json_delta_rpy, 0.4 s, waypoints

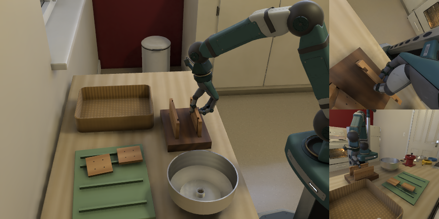R 384 -302 87, 46 13 -88, -89 11 -44, 10, tips 16 21 125, 20 46 119, 5 45 114. Base. Camera 774 697 853, -20 -79 -58, -97 24 1

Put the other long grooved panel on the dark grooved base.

{"arm": {"position": {"x": 2.9, "y": -0.8, "z": -1.1}, "rotation": {"roll": -0.2, "pitch": -0.1, "yaw": 0.1}, "grip": 0.00, "thumb": {"thumb_x": 1.9, "thumb_y": 19.8, "thumb_z": -5.0}, "index": {"index_x": 0.0, "index_y": -2.6, "index_z": -0.7}, "middle": {"middle_x": -0.1, "middle_y": -4.2, "middle_z": -2.0}}, "base": {"forward": 0.1, "left": 0.0, "turn_left": 0.0}}
